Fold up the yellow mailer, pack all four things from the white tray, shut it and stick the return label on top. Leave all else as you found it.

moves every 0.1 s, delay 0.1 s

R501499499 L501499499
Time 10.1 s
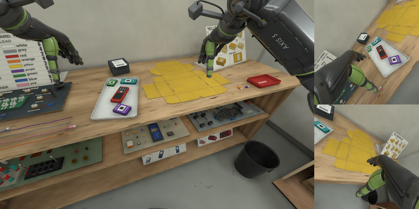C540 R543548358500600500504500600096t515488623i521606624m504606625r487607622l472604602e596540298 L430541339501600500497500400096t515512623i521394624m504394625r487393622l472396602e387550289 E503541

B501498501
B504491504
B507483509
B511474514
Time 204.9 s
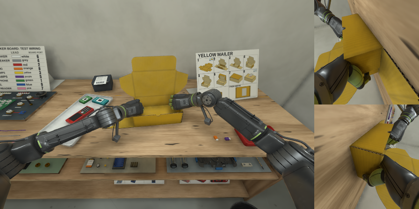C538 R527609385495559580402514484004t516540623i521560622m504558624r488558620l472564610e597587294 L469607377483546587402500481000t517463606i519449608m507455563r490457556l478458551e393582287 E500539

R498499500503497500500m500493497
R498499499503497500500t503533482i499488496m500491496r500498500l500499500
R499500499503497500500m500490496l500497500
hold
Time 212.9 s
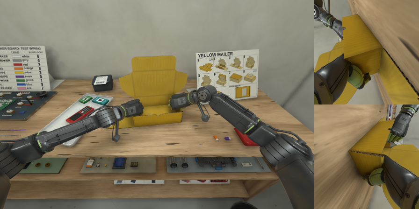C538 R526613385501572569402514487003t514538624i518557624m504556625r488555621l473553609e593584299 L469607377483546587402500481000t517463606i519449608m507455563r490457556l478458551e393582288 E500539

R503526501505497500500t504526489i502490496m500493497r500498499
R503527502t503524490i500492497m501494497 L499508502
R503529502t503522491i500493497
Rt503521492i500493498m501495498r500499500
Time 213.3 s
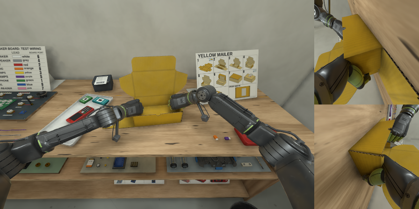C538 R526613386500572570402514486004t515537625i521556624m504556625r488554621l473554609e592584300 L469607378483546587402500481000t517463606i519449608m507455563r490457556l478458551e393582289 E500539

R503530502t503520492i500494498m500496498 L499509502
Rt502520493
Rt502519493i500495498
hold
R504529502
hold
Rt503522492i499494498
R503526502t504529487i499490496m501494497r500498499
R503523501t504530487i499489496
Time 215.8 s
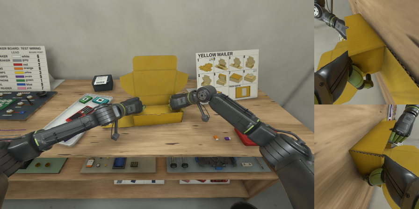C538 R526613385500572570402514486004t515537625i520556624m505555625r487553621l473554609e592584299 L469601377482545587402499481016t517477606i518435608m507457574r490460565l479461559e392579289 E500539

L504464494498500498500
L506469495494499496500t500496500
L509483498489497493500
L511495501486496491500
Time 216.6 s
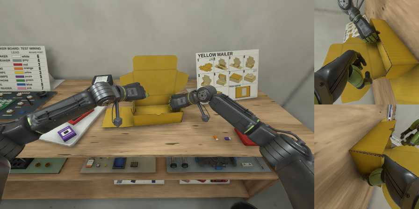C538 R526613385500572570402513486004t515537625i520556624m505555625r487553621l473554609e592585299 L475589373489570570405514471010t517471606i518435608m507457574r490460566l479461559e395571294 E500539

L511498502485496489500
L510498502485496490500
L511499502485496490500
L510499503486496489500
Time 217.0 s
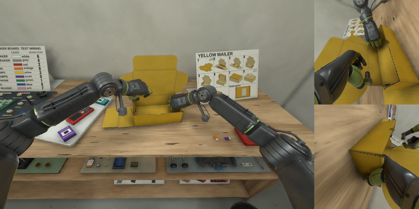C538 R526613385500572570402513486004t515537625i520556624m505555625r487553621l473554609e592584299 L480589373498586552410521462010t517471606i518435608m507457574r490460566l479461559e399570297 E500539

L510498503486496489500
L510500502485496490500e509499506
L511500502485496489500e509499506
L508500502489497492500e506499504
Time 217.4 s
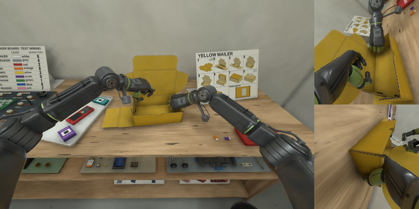C538 R526613385500572570402513486004t515537625i520556624m505555625r487553621l473554609e592584299 L484589372511594532417526451010t517471606i518435608m507457574r490460566l479461559e403570300 E500539

hold
L501500502499500499500
hold
hold
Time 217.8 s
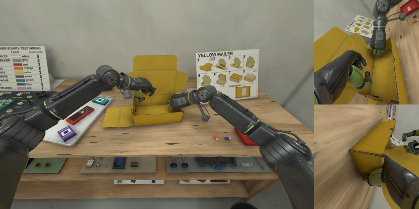C538 R526613385499572570402513486004t515537625i520556624m505555625r487553621l473554609e592584299 L486588372516596525419527448010t517471606i518435608m507457574r490460566l479461559e405569301 E500539

hold
hold
hold
L501502502
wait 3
R502515500503499502500t503527488i500491496
R501509500502499504500t503525490i500492497m500495498
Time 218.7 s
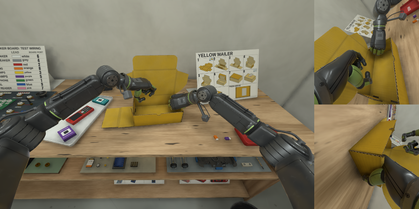C538 R526613385499572570402513485004t514537625i520556624m505555625r487553621l473554609e593584299 L486589372516595525419527448010t517471606i518435608m507457574r490460566l479461559e405570301 E500539

R502507500501499507500t503523491
R502506500500499510500t503522491i500493497r500499500 L501499500
R502505500499499512500t503521492i500493498m500495498
R501505500498499512500
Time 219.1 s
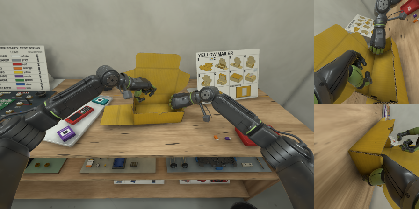C538 R526613384491573567401502485004t515537624i520557624m505556625r487554621l473554609e593587296 L486589372516596525419527448010t517471606i518435608m507457574r490460566l479461559e405569301 E500539

R500505500497499511500t502520493i500494498m500496498
R500505500496499510500
R500509500497499507500r501498499
R500512499
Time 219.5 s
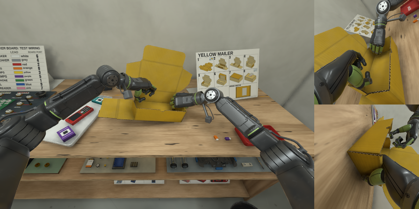C538 R526613385479574563402485485004t514537625i521557624m504556625r487554621l473554609e593590295 L486589372515596525419527448010t517471606i518435608m507457574r490460566l479461559e405569300 E500539

R499515499
R498517499
R498517499
Rt503519493r500499500
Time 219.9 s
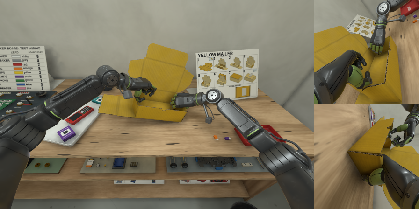C538 R526613385478574564402484485004t514537625i521557624m504556625r488555621l473554609e593590295 L486589372515596525419527448010t517471606i518435608m507457574r490460566l479461559e405570301 E500539

R498517499
hold
hold
R498514499502500494500
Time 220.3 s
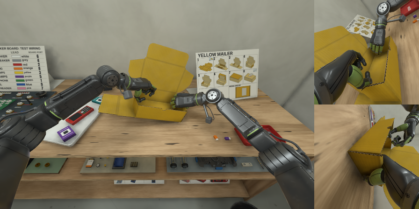C538 R527613385478574563402484485004t513537624i521557624m504556625r488555622l473554609e592590295 L486589372515596525419527448010t517471606i518435608m507457574r490460566l479461559e405570301 E500539

R497511499503500490500
R497510499504500489500
R497510499505500489500
R498510499504500489500
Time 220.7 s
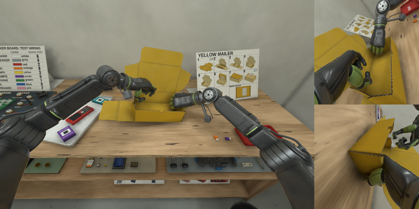C538 R526613385488574566401497485005t514538624i521558625m504557625r487555622l473554609e593588296 L486589372516596525419527448010t517471606i518435608m507457574r490460566l479461559e405569301 E500539

R499509499505499490500r500497499
R500509499505499492500
R501509499505500494500
R502509499505500496500
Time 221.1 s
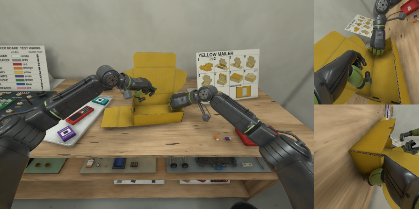C538 R526613385498572569402512485005t514538624i521558625m504557625r487555622l473554609e592585298 L486589372516596525419527448010t517471606i518435608m507457574r490460566l479461559e405569301 E500539

hold
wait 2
Lt501503505i499496506m499500505r500500501
Lt501514514i499483515m499497521r500502512l500501504
Lt500528517i499470516m497477542r498488541l501499526
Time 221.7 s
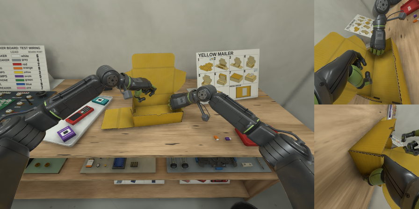C538 R526613385499572569402514485005t514538624i521558625m504557625r487555622l473554609e592584298 L486589372516596525419527448011t517471607i517434609m506457575r490460566l479461559e405569300 E500539

Lt499534512i502469510m498445545r497461553l497476546
Lt499527504i505477501m499447529r496435540l492442540
Lt498514499m501461509r499451517l491440518
Lt498506499m500482500r501475501l497463499
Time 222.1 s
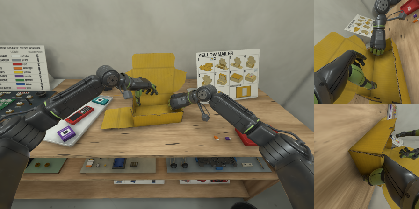C538 R526613385499572569402514485005t514538624i521558625m504557625r487555622l473554609e592584298 L486589372516596525419527448087t517506625i518398625m504411625r487426621l475439607e405569300 E500539

Li501496499r501488498l501487495
Ll501492496
Rt501518493 L501500500499500501500t500493502i500503500m500506500r500503499l500504502
L503506501495503504500t500485502i500512501m500512500r500511500l500504502
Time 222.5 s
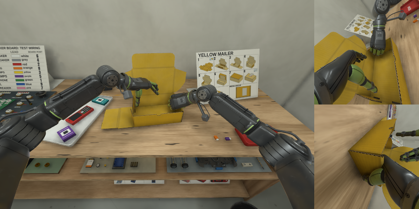C538 R526613385499572569402514485005t514538624i521558625m504557625r487555622l473554609e592584298 L486589372515596525419527448096t515512623i521396625m504394626r488395622l473399604e405569301 E500539

L505512502491507508500t500487501m500511500r500511500
L507514502490509509500t500494500m500504500r500504500l500504502
L508514501490510509500t500499499i500499499m500505500r500504500
L508516501490509509500t500499500m500501500
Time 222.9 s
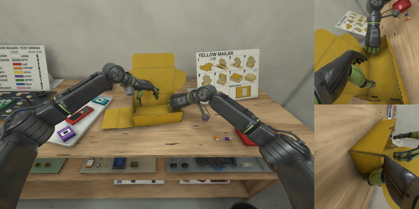C538 R526613385499572569402514485005t514538624i521558625m504557625r487555622l473554609e592584298 L488593372508599513413513453076t515498625i521408626m504405626r488406622l472404607e412568304 E500539

L507518502490508508500t500488500i500504500m500504499r500502500
L506525502493505506500t500496500i500501500m500501500
L505532501497503503500t500487500i500506500m500504500
L502530499t500506499i500500499m500501500
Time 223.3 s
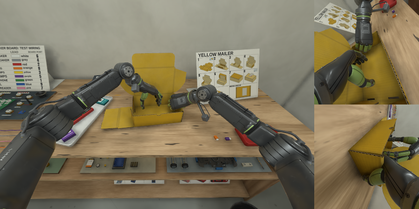C538 R526613385499572569402514485005t514538624i521558625m504557625r487555622l473554609e592584298 L490605373497600498407496463067t515491625i521410626m504408625r488409622l472407608e424569309 E500539

L500522499t500506500i500499500
L500517499
L500516499i500499500
Rt500518493 L500511499
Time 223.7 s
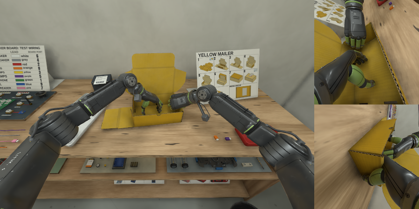C538 R526613385500572569402514485005t514537624i521558625m504557625r487555622l473554609e592584298 L491613373497600498407496464071t515496625i521409626m504410625r488409622l472407608e425573308 E500539

hold
Lm500498501
hold
Li500499500
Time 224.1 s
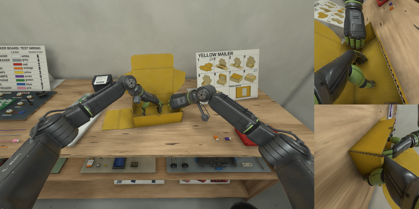C538 R526613385500572569402514486005t514537624i521558625m504557625r487555622l473554609e592584299 L491614373499600499407499464071t515497625i521410625m504411624r488409622l472407608e424574308 E500539

L499510499m500497502
L499511499
L499512499m500496502
hold
Lm500495502
Li500498501
Lm500494502
Lt500500499
R503509500503498502500 L500513499i500498500
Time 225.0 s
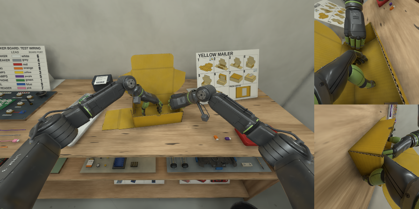C538 R526613385501572569402514486005t514537624i521558625m504557625r487555622l473554609e592584299 L491614374500600500407500464071t515497625i521410626m504411625r488409622l472407608e424574308 E500539

R504507500503498506500 Lm499494502
R504506500503498510500 Lt500501500
R505505500503498513500 Lm499493501
R506504500503498515500t499520493i500496499e509514487 Li500497499
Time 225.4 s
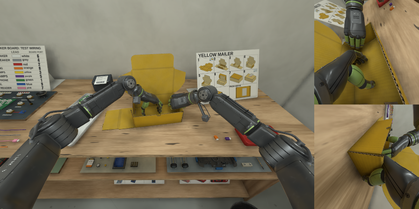C538 R526613385496572569401508486005t514536625i521556624m504555625r487555622l473554609e593586298 L491614374500600500407500464072t515497624i521410626m504411625r488409622l472407608e424574308 E500539

R506503500503497517500i500498499m500497499r501498499e508515487
R505504500502497516500i500499500m500498499 Li499500499
R504508499503497511500i500501500m500499500 L498513500
R503513499i500498499m500501500r500498499l499498500 Li499501500m498497502
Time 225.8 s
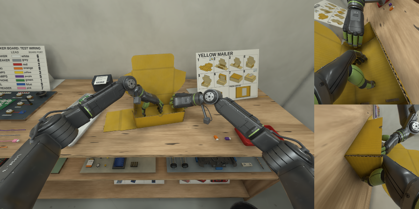C538 R526612385484572568401490488006t514532626i521553623m504554624r488555622l473556609e595589295 L492614373500600500406500465075t516497624i521407625m505407624r488409622l472407608e424574308 E500539

R503517499t503525492m500498499r500497499 Li500502500
R503519499 Lm497498503
R503520499 L498514501
Lt499500501m498499503
